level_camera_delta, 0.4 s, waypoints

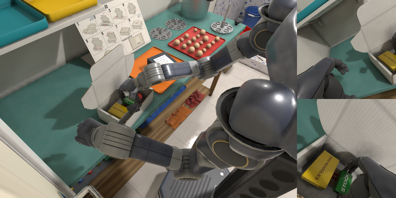R -74 677 563, 0 100 0, -85 0 53, 54, tips 15 10 124, 24 79 125, 6 80 125, -10 42 56, -22 42 51. L -156 572 317, -4 98 20, 84 14 -52, 62, tips 15 -8 124, 24 -85 125, 7 -85 125, -10 -41 66, -21 -39 59. Base. Camera 1544, 1 76 65, 100 -2 0

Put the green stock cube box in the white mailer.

R500500500500500500504t500497500i500502500m500502500r500499501l501499501 L500500501500501500499t500500500i500500500m500500500r500500500l500500500 B500500500
